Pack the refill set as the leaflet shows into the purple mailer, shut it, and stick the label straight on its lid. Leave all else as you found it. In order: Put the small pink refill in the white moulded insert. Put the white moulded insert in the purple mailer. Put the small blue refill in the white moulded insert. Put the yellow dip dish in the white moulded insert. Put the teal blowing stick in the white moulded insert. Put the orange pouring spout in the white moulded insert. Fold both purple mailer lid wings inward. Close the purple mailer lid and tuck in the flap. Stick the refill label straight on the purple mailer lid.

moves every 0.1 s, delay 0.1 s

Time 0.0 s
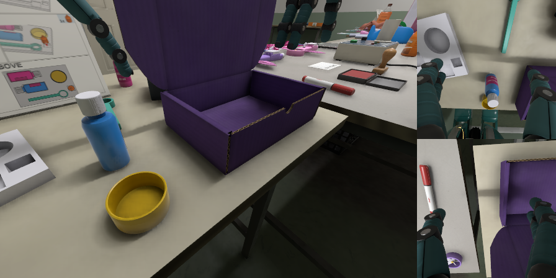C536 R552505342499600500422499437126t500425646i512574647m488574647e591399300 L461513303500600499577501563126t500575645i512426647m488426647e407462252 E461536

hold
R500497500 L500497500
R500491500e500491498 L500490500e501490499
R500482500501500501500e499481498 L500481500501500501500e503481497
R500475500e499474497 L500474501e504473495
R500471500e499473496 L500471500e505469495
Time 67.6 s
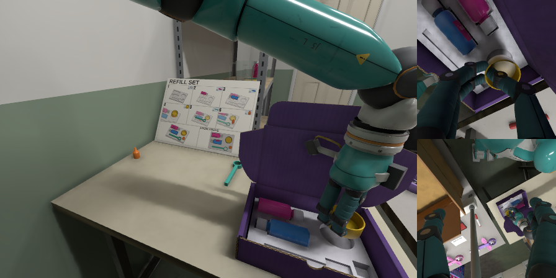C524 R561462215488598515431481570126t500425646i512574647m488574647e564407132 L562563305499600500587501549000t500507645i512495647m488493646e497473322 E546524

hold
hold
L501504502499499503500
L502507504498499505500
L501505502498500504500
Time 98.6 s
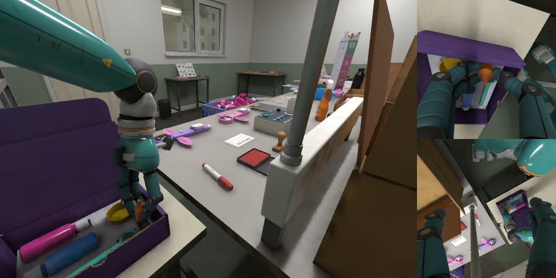C525 R540462273482598495408481465126t500425646i512574647m488574647e617407241 L472564311495598481582493443015t500516646i512484647m488485647e439473267 E480525

L500507498502500499500
L500508497503500499500
L500507498503500499500
L500505499
L501502499501500500500
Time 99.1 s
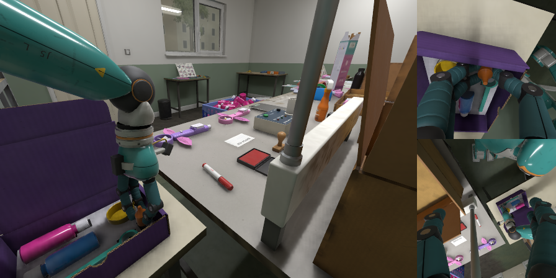C525 R540462273482598495408481465126t500425646i512574647m488574647e617407241 L472568311496599485582495443015t500516646i512484647m488485647e437474266 E480525

hold
hold
L500500500501500499500
hold
L499501500
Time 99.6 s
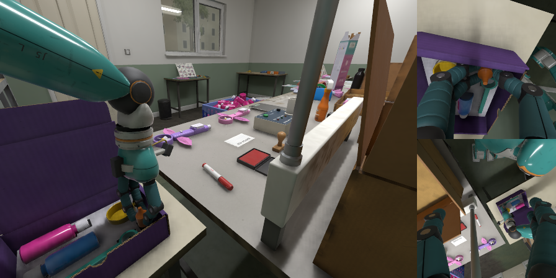C525 R540462273482598495408481465126t500425646i512574647m488574647e617407241 L472568310496599486582495442015t500516646i512484647m488485647e437473266 E480525

L499503501
L500504501
L500504500
hold
L500501500
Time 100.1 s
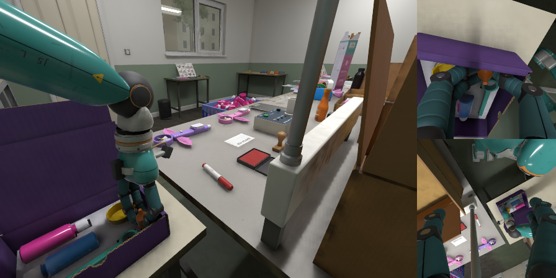C525 R540462273482598495408481465126t500425646i512574647m488574647e617407241 L472570311496599486582495442015t500516646i512484647m488485647e437475266 E480525

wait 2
Lt500496499i500504499
Lt500499500i500501500m500501500
Lt500501500i500499500m500499500
Lt500502500i500498500m500498500
Lt500502500i500497500m500497500
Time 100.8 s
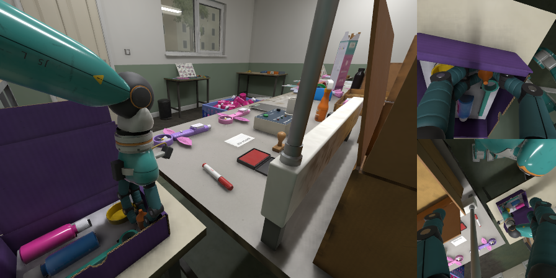C525 R540462273482598495408481465126t500425646i512574647m488574647e617407241 L472570311496599486582495442016t500517646i512483647m488484647e437475266 E480525

hold
hold
hold
L500498500t500500499i500501499
L500488500
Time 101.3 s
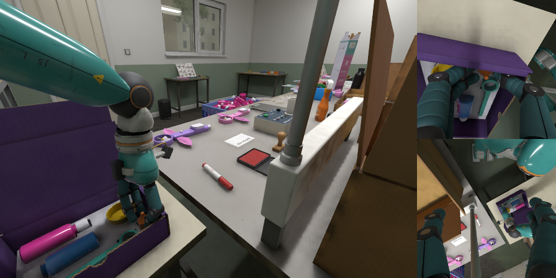C525 R540462273482598495408481465126t500425646i512574647m488574647e617407241 L472570311496599486582495442021t500519646i512481647m488482647e437475266 E480525

L500477500
L500469500e494475499
L500467499
L500470499
L500476500
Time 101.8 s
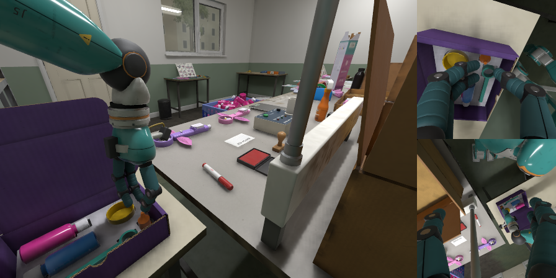C525 R540461273482598495408481465126t500425646i512574647m488574647e617407241 L472557311496599487582495442020t500519645i512482647m488482647e434465266 E480525

L500487500
hold
hold
hold
B499502501
B495506506
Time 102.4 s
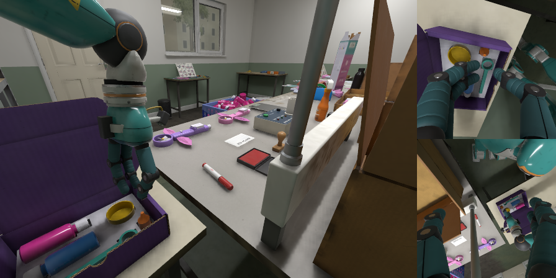C525 R540461273482598495408481465126t500425646i512574647m488574647e617407241 L472551311497599486582495442020t500519645i512482647m488482647e433461265 E480525

B490512512
B485519517
B481524522
B477528527
B474532530
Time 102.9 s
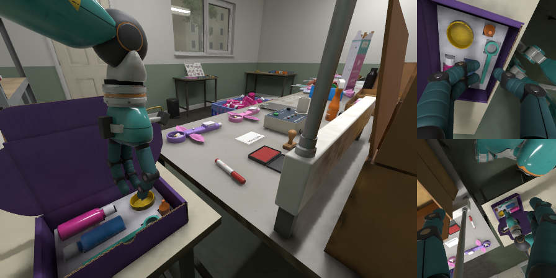C525 R540461273481598495408481465126t500425646i512574647m488574647e617407241 L472551310496599486582495442020t500519645i512482647m488482647e433461265 E480525

B473534531
B473534532
B473533531
B475531530
B478527526
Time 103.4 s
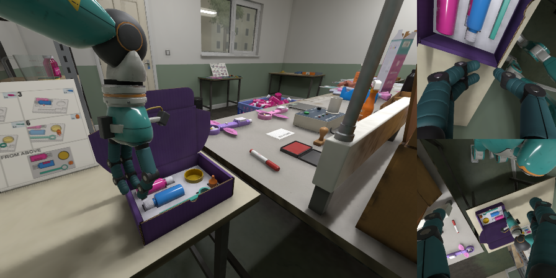C525 R540461273482598495408481465126t500425646i512574647m488574647e616407241 L472551311497599486582495442020t500519645i512482647m488482647e431461262 E480525

B481523522
L501500502500500500500 B485518517
B491512511
B496505505
hold
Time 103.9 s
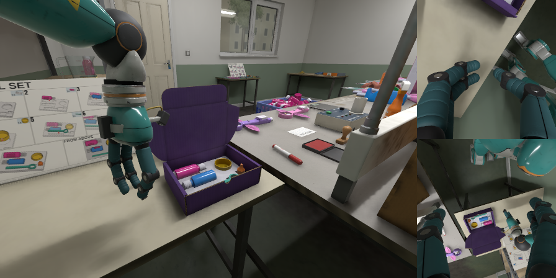C525 R540461272482598495408481465126t500425646i512574647m488574647e617407241 L472551311497599487582495442020t500519645i512482647m488482647e433461265 E480525

L501501501
hold
hold
hold
hold
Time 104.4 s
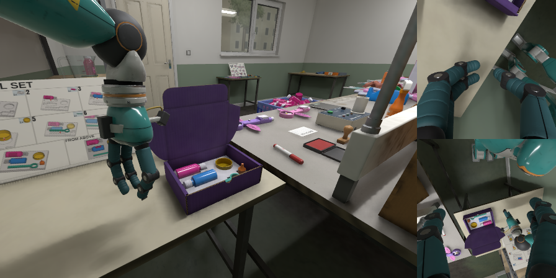C525 R540461273482598495408481465126t500425646i512574647m488574647e617407241 L472551311497599486582495442020t500519645i512482647m488482647e433461265 E480525

hold
hold
R500499501
R502499503501499501500
R504499506502499502500e506504499
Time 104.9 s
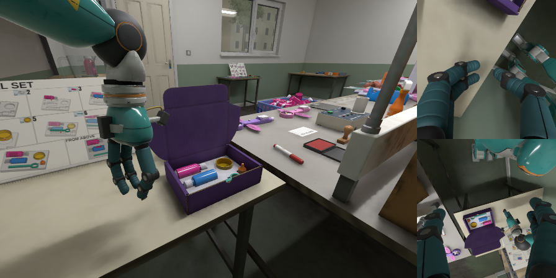C525 R540461273481598495408481465126t500425646i512574647m488574647e617407241 L472551311497599486582495442020t500519645i512482647m488482647e433461265 E480525

R505498509503499503500e507505497
R506497511503498504500e509506498
R508496513504497505500e511508499
R510496516505497505500e513509498
R511497518506497505500e514511499
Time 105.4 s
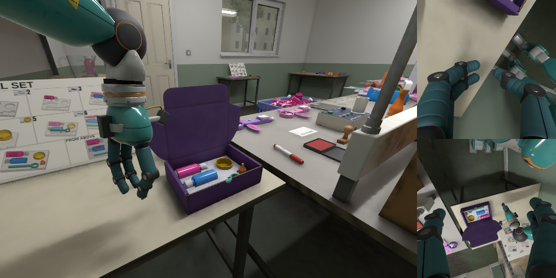C525 R544460279474597501411477460126t500425646i512574647m488574647e622410241 L472551311497599487582495442020t500519645i512482647m488482647e433461265 E480525

R512497520507496506500e515514500
R513498521507495506500e516516500
R514500522507494506500e516517502
R514501524508494506500e516518504
R514502525509493506500e515519506
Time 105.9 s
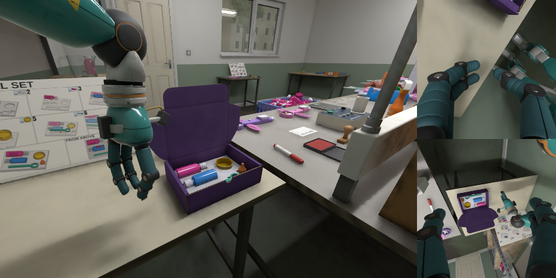C525 R550459290463592509419472449126t500425646i512574647m488574647e630418241 L472551311497599486582495442020t500519645i512482647m488482647e433461265 E480525

R512505525509491505500
R510507526509490504500
R508510526509490504500e510522514
R505513526509489503500e509523517
R501515525510487502500e506522520
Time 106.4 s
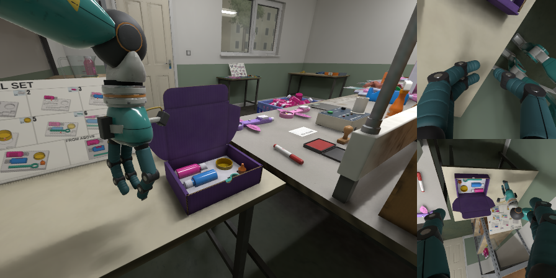C525 R555462305452586516432475431126t500425646i512574647m488574647e638429247 L472551311497599486582495442020t500519645i512482647m488482647e433461265 E480525

R498516525510486501500e504520521
R493517524510485499500e500517524
R489519523511484498500e497515525
R486521522511483497500e495514526
R484520520512482496500e491509526
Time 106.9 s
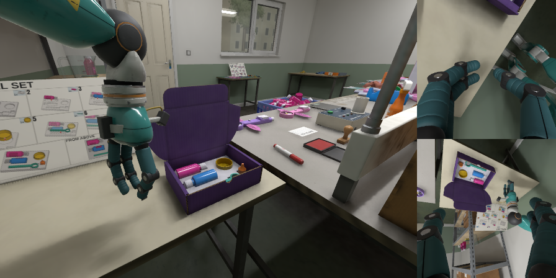C525 R552472318447583517455490411126t500425646i512574647m488574647e639440259 L472551311497599486582495442020t500519645i512482647m488482647e433461265 E480525

R480520519513481494500e489507527
R479521517513481493500e485504527
R479520515512481492500e485499525
R479518513513481491500e484496523
R480517512513481490500e482493521
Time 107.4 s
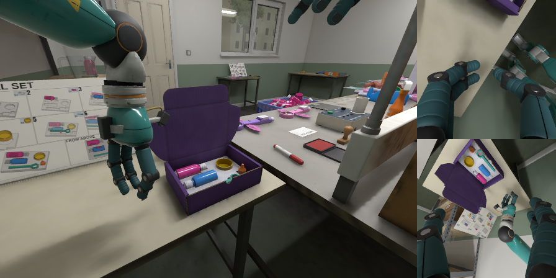C525 R541483327451585518490515402126t500425646i512574647m488574647e632444273 L472551311497599487582495442020t500519645i512482647m488482647e433462265 E480525

R481516511513481489500e481493520
R483510511514481489500e481487515
R486512510513482488500e479485514
R489510510513483487500e479484512
R491508510512484487500e482485509
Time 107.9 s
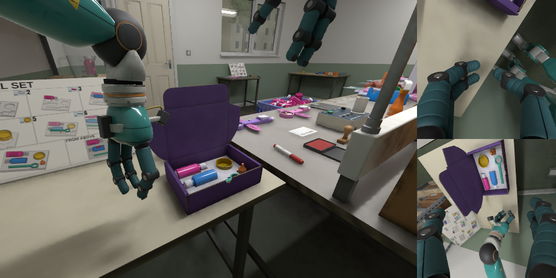C525 R532490333462589524529537412126t500425646i512574647m488574647e622437283 L472551311497599486582495442020t500519645i512482647m488482647e433461265 E480525

R493505511512485488500e482485507
R495503510511486488500e484485505
R498502509510488488500e485485503
R499501509509489489500e487487502
R500497509509490491500e489486499
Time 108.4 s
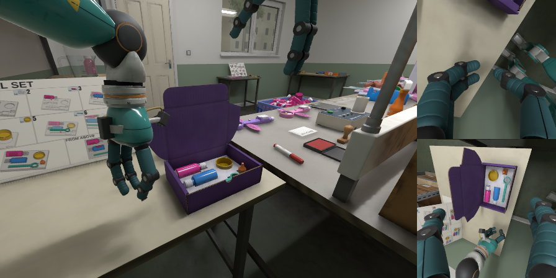C525 R530492339475590535560543432126t500425646i512574647m488574647e612429287 L472551310497599486582495442020t500519645i512482647m488482647e433461265 E480525

R501501508507492491500e489488500
R501498507506493492500e491489499
R501497506505494494500e494491498
R501500504504496495500e495495500
R501499503503498497500e498496499
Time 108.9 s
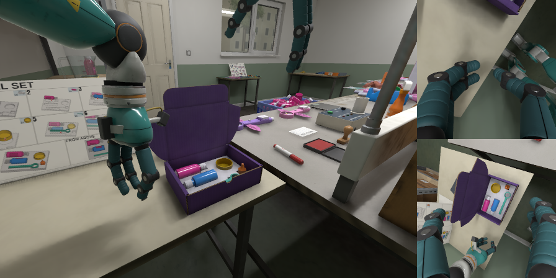C525 R530491343482589543574541447126t500425646i512574647m488574647e607423286 L472551311497599486582495442020t500519645i512482647m488482647e433461265 E480525

R501499501501499498500
R500499500
hold
hold
hold
R500505514498502501500t500506500i500494500m500494500 L503491511502501499500t500499500i500501500m500502499
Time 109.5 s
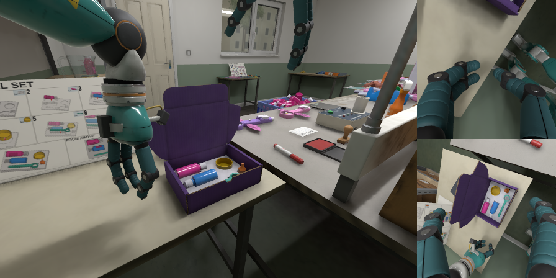C525 R530491344484588544576540449126t500425646i512574647m488574647e606422286 L472551311497599487582495442020t500519645i512482647m488482647e433461265 E480525

R499510529494504502500t500512500i500488500m500488500 L505482521504502496500t500496499i500503499m500505499
R497514541490506504500 L502480527507505493500t500499500i500501500m500502500
R495516547487507505500t500510499i500489499m500489499 L496483527510507490500t500496499i500504499m500504499
R495520547486508505500t500507500i500489500m500489500 L490484527512508488500t500501500i500499500m500498500
R496526543486509504500t500506500i500489500m500489500 L486486527513508488500
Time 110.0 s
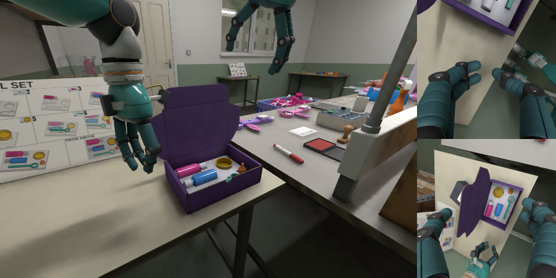C525 R529496359482593532570535437106t500437646i512561647m488561647e597428295 L473543321506600496577493437016t500517645i512484646m488485646e431460264 E480525

R501535536487509505500t500505500i500488500m500488500 L482489526513508488500t500502501
R505540530487509505500t500506500i500489500m500489500 L481491525513508488500
R506540525488509504500t500507500i500488500m500488500 L479492524512508488500
R503536522489508504500t500508500i500488500m500488500 L478493523512508488500
R502530518493505503500t500509500i500488500m500488500 L480494525512508488500
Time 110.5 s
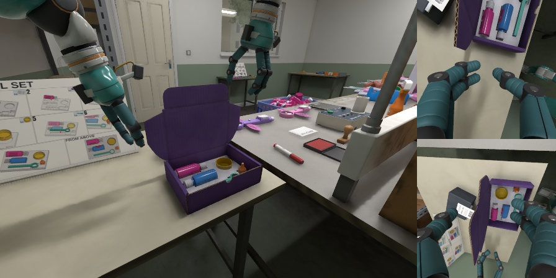C525 R529515377478597510556521420081t500446646i512544647m488544647e579448307 L464537335529594517565494424018t500518646i512483646m488483646e418464259 E480525

R501523514496503501500t500509500i500488500m500488500 L485494526513508488500
R501512509t500509500i500488500m500488500 L501496517512508489500
R500505503500501500500t500509500i500488500m500488500 L515499506511507490500
R501500501t500511500i500488500m500488500 L515499501507504494500
Rt500512500i500493500m500493500
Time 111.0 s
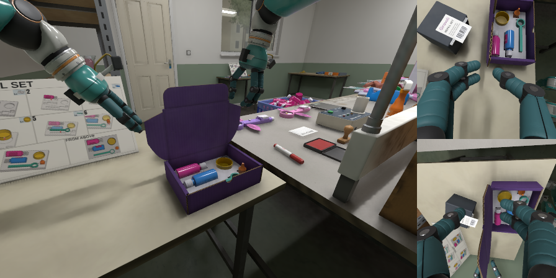C525 R529525383476597503551515415051t500459646i512527647m488527647e566462310 L462534346551581530552499415019t500518646i512483646m488483646e415475256 E480525

Rt500512500i500494500m500494500
Rt500513500i500496500m500496500
Ri500499500m500499500
R500499500t500508498i500492498m500492498
Rt500501500i500499500m500499500
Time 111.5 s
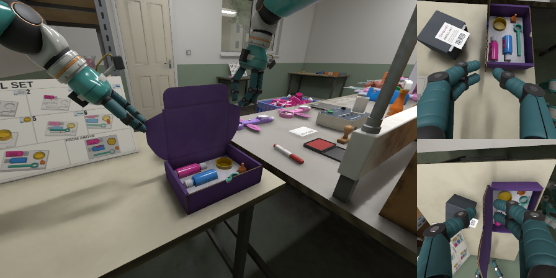C525 R529525383476597503550516415024t500477646i512518647m488518647e566462310 L463534346552579531551500414019t500518646i512483646m488483646e414476256 E480525

R500502500t500506498i500496499m500496499 L502502500
R498507501t500515495i500491497m500491497 L505508502
R496512501t500501500i500501500m500501500 L507513504500500499500
R496513502t500498502i500503501m500503501 L508515505
R497513502 L508514505
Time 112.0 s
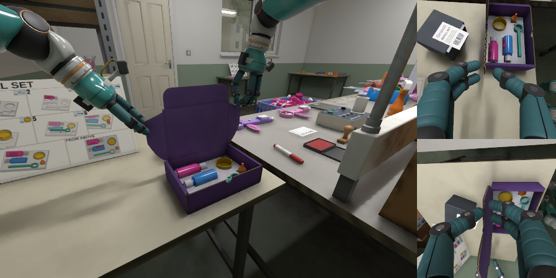C525 R528528383476597503550516415005t500488642i512511645m488511645e565464310 L465537346553579531551500414019t500518646i512483646m488483646e416478257 E480525

R496513501 L509514504
R497511501e487512498 L507512504
R498506501i500501500m500501500e491507498 L503507502
Re497502499
hold
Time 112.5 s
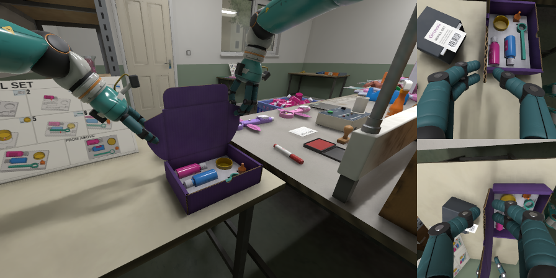C525 R527534384476597503550516415017t500482646i512516647m488516647e559470310 L468543349553579531551500414019t500518646i512483646m488483646e421482259 E480525

hold
Rt500506500i500495500m500495500 Lt500495500i500504500m500504500
hold
Rt500506500 Lt500495500m500504500
Rt500506500i500495500m500495500 Lt500495500i500504500m500505500
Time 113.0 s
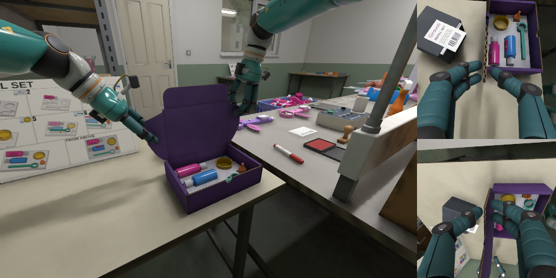C525 R527534384476597504550516415009t500486646i512513647m488513647e559470310 L468544348553579532551500414012t500514646i512485646m488485646e421482259 E480525

Rt500506500i500495500m500495500 Lt500495500i500504500m500505500
Rt500506500i500495500m500495500 Lt500495500i500504500
Ri500495500m500495500 Lt500495500i500504500m500505500
Rt500504498i500497499m500498499 Lt500496500i500504500m500505500
Rt500514492i500490495m500490495 Lt500499500i500499500m500501500
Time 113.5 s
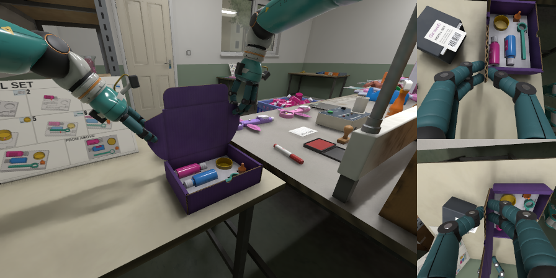C525 R527534384476597504550516415000t500492647i512509647m488509647e559470310 L468543349553579532551500414001t500508646i512490647m488490647e421482259 E480525

Rt500523486i500483491m500483491 Lt500491496i500506498m500506497
Rt500527483i500479489m500479489 Lt500482490i500513494m500514493
Rm500480490 Lt500474483i500520490m500521489
hold
Lt500475484i500520490m500521489
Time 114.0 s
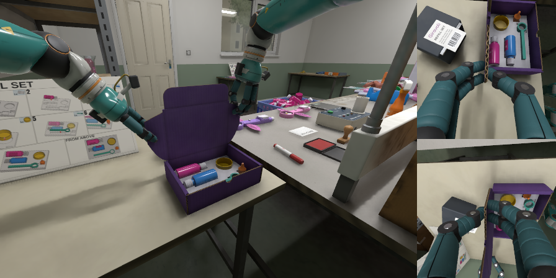C525 R527534384476597503550516415000t500494645i512508646m488508646e559470310 L468544348553579532551500414000t500506645i512491646m488492646e421482259 E480525

Lt500476485
hold
R501500500500503500500 L500500500500497500500
R501500498499510501500 L502500498500490500500
R502500497498515501500 L503499495500484500500e485483494
R502500495497517501500 L504499494500482500500
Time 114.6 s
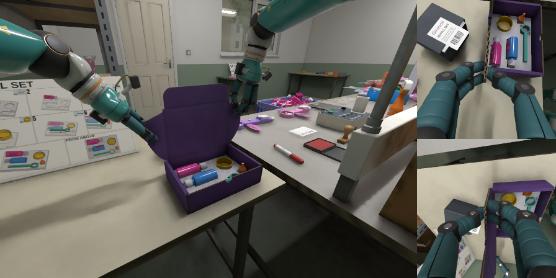C525 R527534384476597505542515410000t500494645i512508646m488508646e563467310 L469544348549579537560500420000t500506645i512492646m488492646e419481258 E480525

R502500495497518501500 L504499495500482500500
R502501495497518501500 L505501495499482499500
R501500496497518501500 L506500496499482499500
R500500496497518501500 L506499496500482500500
R500499495497518501500i500482490m500478488 L506499496500482500500i500517491m500523488
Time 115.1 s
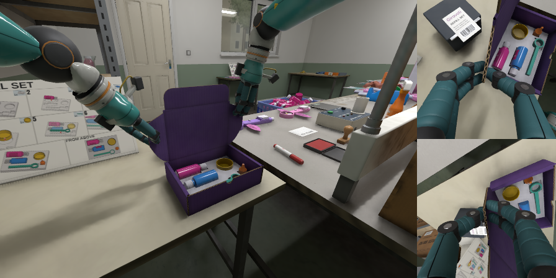C525 R528534381476597507510510401000t500493645i512506646m488508647e570462310 L471544346534579551583501444000t500505645i512493646m488490647e416468257 E480525

R500499495497517500500 L507500496499482499500
R499500495497517500500 L507500497499481499500
R498500495498518500500 L506500498500481500500
R498499496498518500500 L506500499500481500500e511501506
R498500496497518500500 L507500499500481499500
